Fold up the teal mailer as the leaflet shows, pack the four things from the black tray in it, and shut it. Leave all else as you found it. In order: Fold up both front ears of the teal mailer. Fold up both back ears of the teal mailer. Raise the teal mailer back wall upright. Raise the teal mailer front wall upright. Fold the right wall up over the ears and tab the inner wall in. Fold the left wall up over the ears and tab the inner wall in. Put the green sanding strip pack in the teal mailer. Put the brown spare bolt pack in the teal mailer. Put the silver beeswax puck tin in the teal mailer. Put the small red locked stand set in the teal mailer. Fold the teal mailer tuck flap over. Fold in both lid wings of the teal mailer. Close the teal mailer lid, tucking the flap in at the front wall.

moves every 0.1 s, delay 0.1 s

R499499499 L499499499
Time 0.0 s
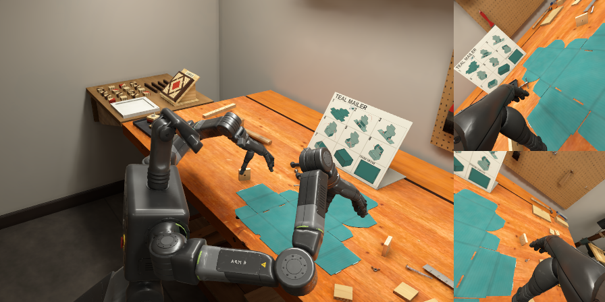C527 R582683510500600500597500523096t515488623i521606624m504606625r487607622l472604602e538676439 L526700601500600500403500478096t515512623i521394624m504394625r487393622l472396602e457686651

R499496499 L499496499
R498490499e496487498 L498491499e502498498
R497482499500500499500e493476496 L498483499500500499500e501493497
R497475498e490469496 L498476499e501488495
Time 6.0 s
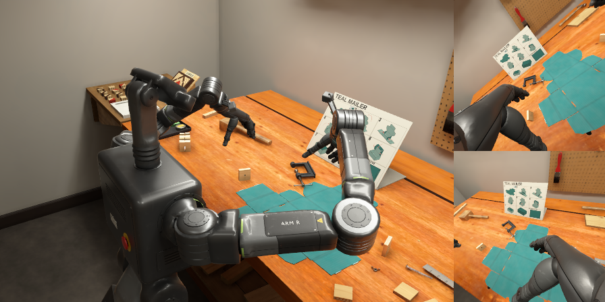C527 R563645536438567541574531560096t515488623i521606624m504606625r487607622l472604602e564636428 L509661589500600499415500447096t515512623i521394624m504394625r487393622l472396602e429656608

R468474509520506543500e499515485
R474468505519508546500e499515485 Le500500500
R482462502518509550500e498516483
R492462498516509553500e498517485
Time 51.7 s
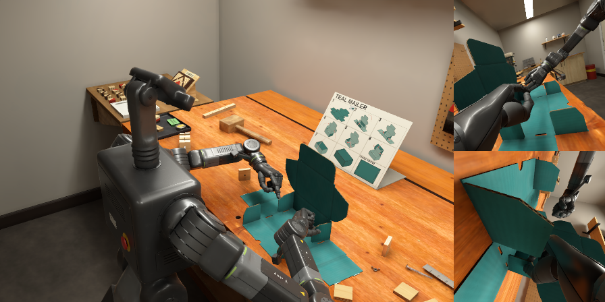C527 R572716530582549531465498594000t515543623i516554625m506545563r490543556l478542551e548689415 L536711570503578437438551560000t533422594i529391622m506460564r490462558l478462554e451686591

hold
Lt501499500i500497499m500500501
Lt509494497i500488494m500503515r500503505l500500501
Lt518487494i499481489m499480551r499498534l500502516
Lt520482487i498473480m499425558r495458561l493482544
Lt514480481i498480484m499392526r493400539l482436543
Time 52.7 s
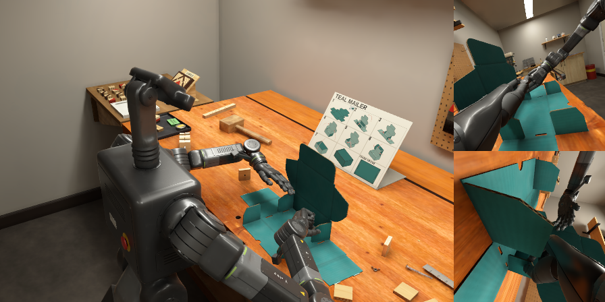C527 R572716530582549531465498594000t515543623i516554625m506545563r490543556l478542551e548689415 L536711570503578437438551560025t557396574i527359599m505354609r482358601l460384592e451686591

L500507500500500501500t499500501r500498497l501495494
L501520500499500503500
L501528500498500503500m500498498l500499499
L500524500
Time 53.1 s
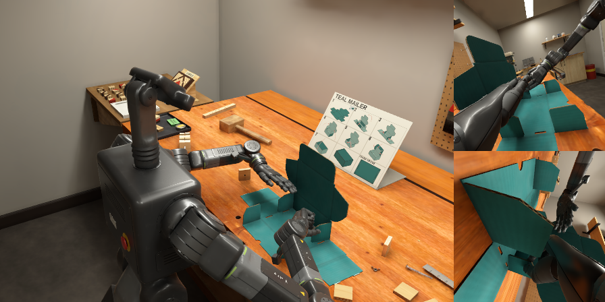C527 R572716530582549531465498594000t515543623i516554625m506545563r490543556l478542551e548689415 L536714571502578437438550560029t556396574i527356597m504348603r482355598l460378585e452687590

L500515500t501500500
L500507500
L500505498500500501500
L498504496500500502500t499500500
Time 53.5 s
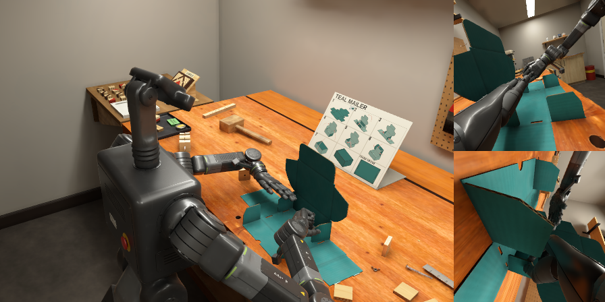C527 R572716530582549531465498594000t515543623i516554625m506545563r490543556l478542551e548689415 L536721570501576436437550559030t557397574i527356597m504346602r482355597l460377585e454689588

L496506494499500503500t498499500
L494507493499500503500
L494508494t499500500
Ll499502502
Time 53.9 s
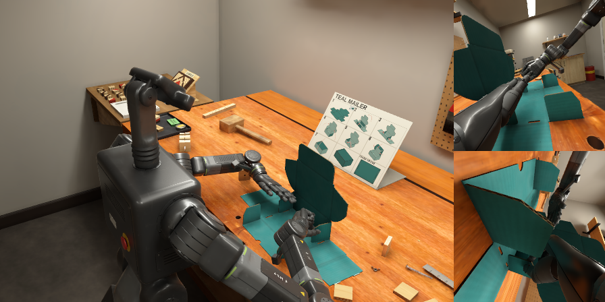C527 R571716530582549531465498594000t515543623i516554625m506545563r490543556l478542551e548689415 L535723569500576435436550558030t556396574i527356597m504346602r482355597l461375582e452690588

Ll499502503
L498505498499501503500l499504505
Ll499505506
Lt500499500l499504506
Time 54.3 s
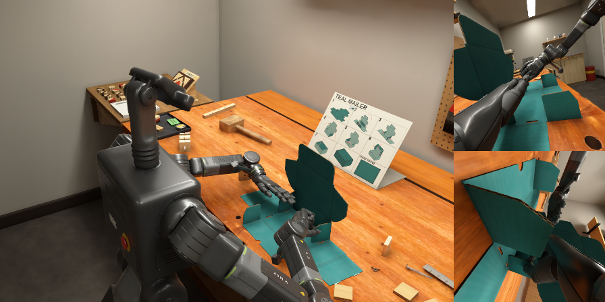C527 R571716530582549531465498594000t515543623i516554625m506545563r490543556l478542551e548689415 L534723568500576435437551558030t556397574i527356597m504346602r482355597l460374581e452690587

Rt505525488i506471484 Ll498504505
Rt502509497i502490496
Rt500499500i500501500 Ll499507508
Rt500499500i500501500 Ll499506507
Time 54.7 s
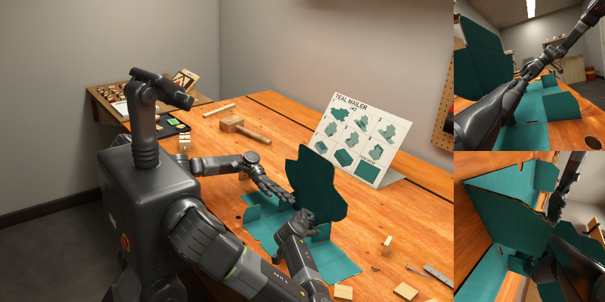C527 R571717530582549531465498594000t515542624i516555625m506545563r490543556l478542551e548689415 L535723568500576435437551558030t556396574i527356597m504346602r482355597l460375582e452690587

Rt501498500i500501500 Ll499506507
Rt501498500i500501500 Ll499506507
Rt501493500i499505500m500500502r500499501l500499501
Rt500487500i499513499m500501504r501497503l500499504
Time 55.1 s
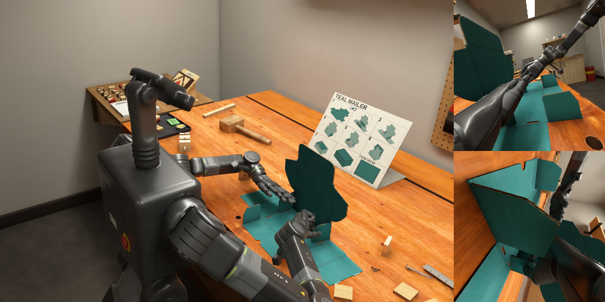C527 R572718530581550530466499594000t515540624i516557626m506545563r490543556l478542551e548689416 L535722568501576435437551559030t556396574i527356597m504346602r482355597l460376584e452690588

Rt500483500i499516499m500500505r500498506l500499503 L497507498
Ri500511500m500498507l501499505
Rr500500503l501499504
Rm500499505r500500502l501499504
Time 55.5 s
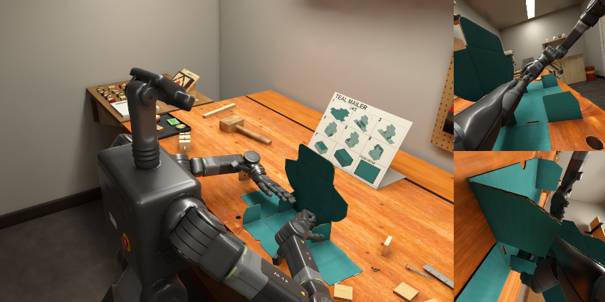C527 R572718530581550530466499594020t515523624i515572625m506544570r490540562l478540556e548689416 L535722568501576435437551559030t556396574i527356597m504346602r482355597l460377585e452690588

Rm500500503r500500502
Rt500499501r500500502 Ll498505505
R500497499r500500502l500500501
R498485499r500500502
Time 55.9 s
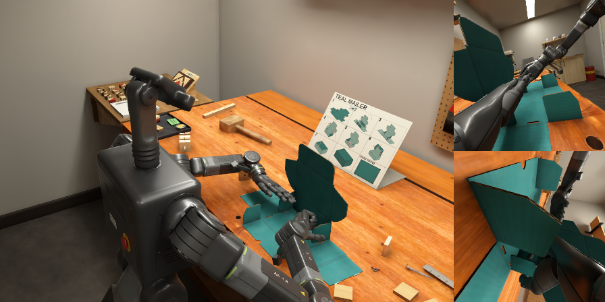C527 R572718530581550530466499594022t515521624i516573625m506543574r490540564l479539559e548689416 L535722568501576435437551559030t556396574i527356597m504346602r482355597l460377585e452690588

R495472497e511484498 Ll498505505
R489466494499499502500e513479496
R483468489498498505500
R471475483496497511500
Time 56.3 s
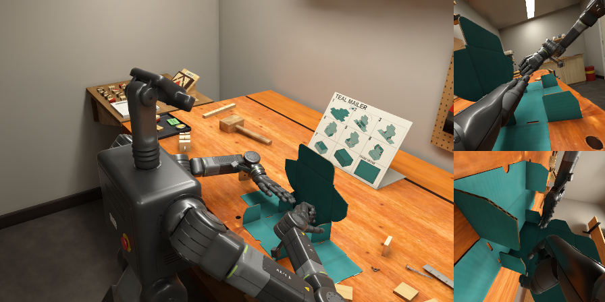C527 R570708528580551530465500594022t515521625i516573625m506543574r490540566l478539560e551685415 L535723568501576435437551559030t556396574i527356597m504346602r482355597l460378585e452690588

R460482477494497515500
R452486472492496518500
R450489471492495519500
R454496473494495516500
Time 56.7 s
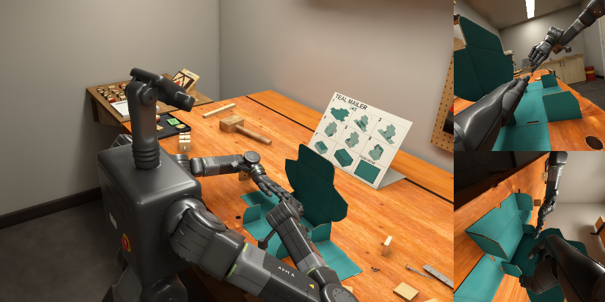C527 R554702519568568528461500592022t515521625i516573625m506543574r490540566l478539560e554677410 L535723568501576435437551559030t556396574i527356597m504346602r482355597l460378586e452690588

R461504478496496512500
R474512485498498505500 Ll499504504
R487515493500499500500
R496511498501500498500
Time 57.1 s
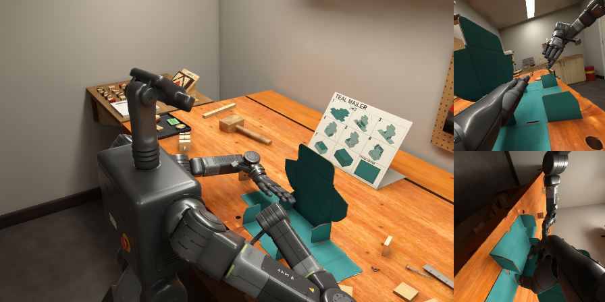C527 R541704510557577528457500590022t515521625i516573625m506543574r490540566l478539560e553675404 L535723568501576435437551559030t556396574i527356597m504346602r482355597l460378586e452690588

R499505500 Ll499504505
Ll498503504
Ll499504505
Ll499505505
hold
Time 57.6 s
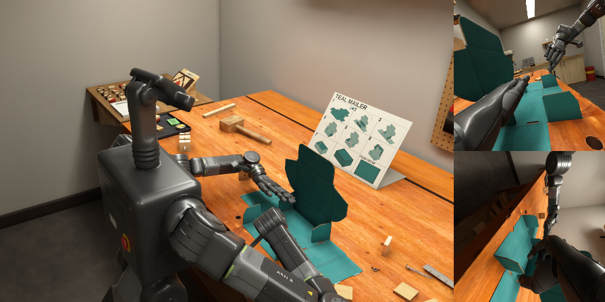C527 R541707510558576528457500590022t515521625i516573625m506543574r490540566l478539560e551677403 L535723568501576435437551559030t556396574i527356597m504346602r482355597l460377585e452690588

hold
R500500501
Ll498504505
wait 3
Ll499506506
R500503499501500498500t500506500i499496500
R500510499502500496500
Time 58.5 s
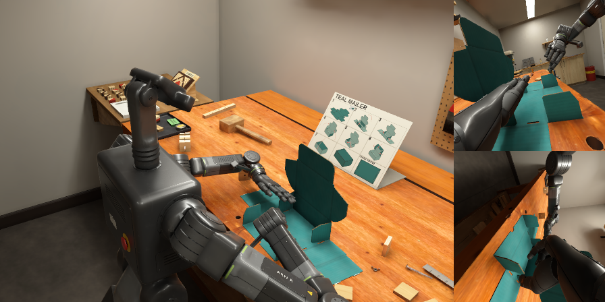C527 R541707510559576529457500590022t515521625i516573625m506543574r490540566l478539560e551677403 L535722568501576435437551559030t556396574i527356597m504346602r482355597l460377585e452690588

R499517498502500494500t500506500i500495500
R499519499503500493500t500506500i500495500
R499518499503500493500t500505500i500495500
R499514500502500495500t500505500i500495500
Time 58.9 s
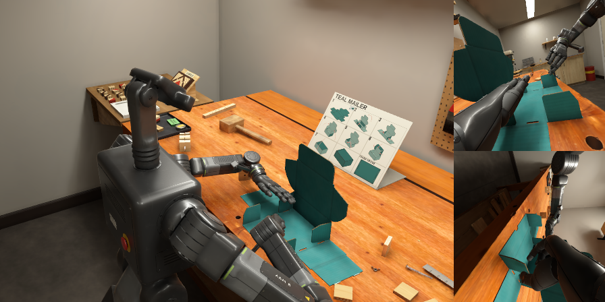C527 R541712510563571531457500590012t515528625i515568625m507543574r490540566l478539560e548681401 L535723568501576435437551559030t556396574i527356597m504346602r482355597l460378586e452690588

R500509500501500497500t500505500i501495500
Rt500505500i501495500
Rt500505500i501495500 Ll498504504
Rt500506500i500495500
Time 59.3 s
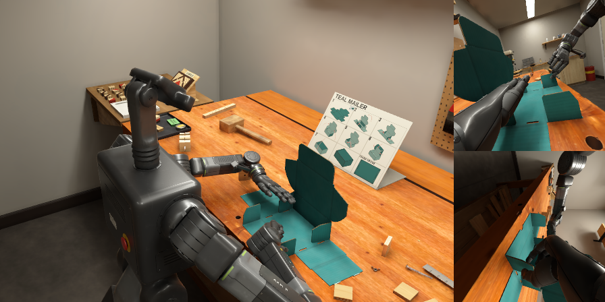C527 R541716510567567532456500590002t515535625i516561626m507543574r490540566l478539560e546684400 L535723568501576435437551559030t556396574i527356597m504346602r482355597l460378585e452690588

Rt500506500i500495500
Rt500506500i500495500
Ri501494500
Rt500508497i501493497 Ll499504505
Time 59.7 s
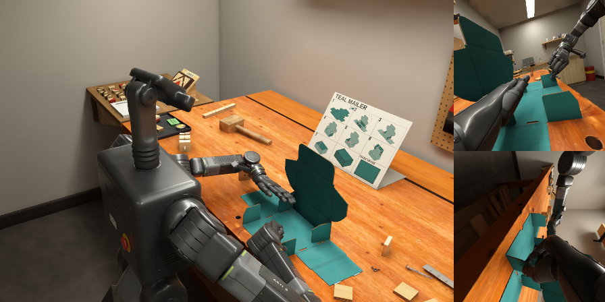C527 R541716510567567532456500590000t515540625i516556626m507543574r490540566l478539560e546684400 L535723568501576435437551559030t556396574i527356597m504346602r482355597l460378585e452690588

Rt502522490i504479490m500500498r500501498l501500498
Rt505535480i507468480m500500497r500500497 Ll499504505
Rt505537478i508465478m500500497l501500497
Ri508465478m500500497r500500497 Ll498504505
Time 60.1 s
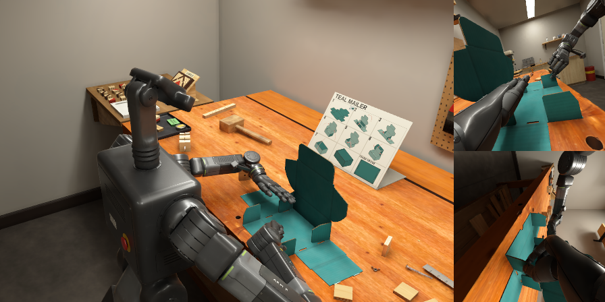C527 R541716510567567532457500590000t516543624i516554625m507544572r490540564l479539558e546684400 L535722568501576435437551559030t556396574i527356597m504346602r482355597l460376584e452690588

Rm500500497r500500497l501500497 Ll498504504
R501497501499500503500m500500497
R504494503497500507500m500500497r500500497l500500498 Ll499506507
R508491505494500513500m500500497l500500498 Ll498505505
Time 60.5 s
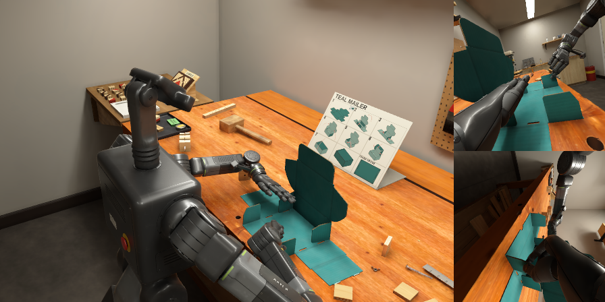C527 R541716510565569532456500590000t515543624i516554625m507544568r490540560l479539555e546684400 L535722568501576435438552559030t556396574i527356597m504346602r482355597l460376584e452690588

R511490506492500517500 Ll499506506
R513491507492500519500m500500497r500501498l500501498 Ll498505504
R514492508492500520500 Ll498505505
R514494509491500520500 Ll498504503
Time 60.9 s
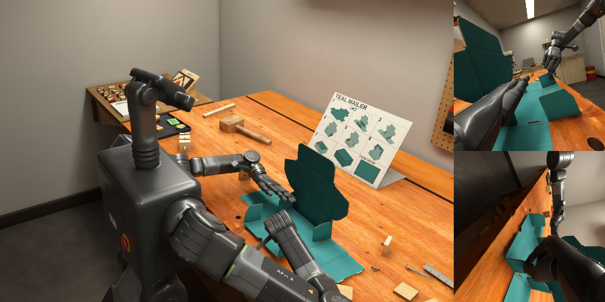C527 R545713512546586523456500590000t515543624i516554625m507544564r490541558l479540552e553675406 L535722568502576435438552559030t556396574i527356597m504346602r482355597l460377586e452690588

R515496510491500520500m500501498r500501499l500501499 Ll498504503
R515497510491500520500 Ll498504503
R516498509492500520500 Ll498504503
R516498509491500520500t508534480r499501499l500501499 Ll498503502
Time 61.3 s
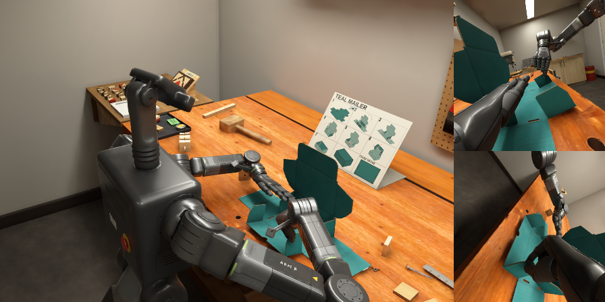C527 R549712515522597511456500590000t513544623i516554625m507545563r490541557l478541551e557670413 L535722568501576435438552559030t556396574i527356597m504346602r482355597l460377586e452690588

R516498509491500520500 Ll498503501
R517499510491501520500e507496526 Ll498502500
R515500509492501519500 Ll498501499
R510502506495500513500 Ll498501499
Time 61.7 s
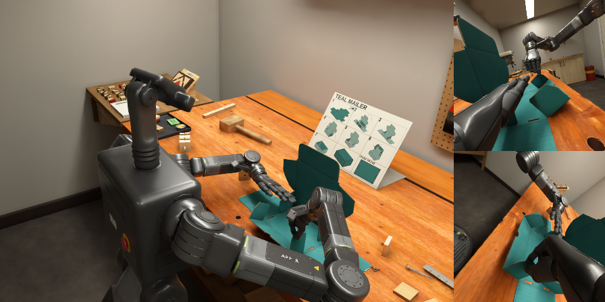C527 R554711518497600499457500590000t513544623i516554625m507545563r490542556l478542551e560668422 L535722568501576435438551559030t556396574i527356597m504346602r482355597l460376584e452690588

R505503503 Ll498501499
R501503501499500501500 Ll498501499
Ll497501499
Ll497501499
